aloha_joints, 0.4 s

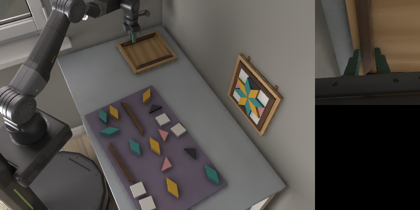R joints 0 70 38 3 71 31, 783 -57 44, 3 4 -100, -53 -84 -5, 26. Torso joints 433. Base. Camera -277 -827 1169, 52 30 -80, 50 -87 0
[0.002, 1.219, 0.658, 0.047, 1.234, 0.545, 0.24, 0.433, 0.000, 0.000, 0.000]

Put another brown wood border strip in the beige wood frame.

[0.094, 1.049, 0.972, 0.041, 1.111, 0.191, 0.29, 0.433, 0.000, 0.000, 0.000]
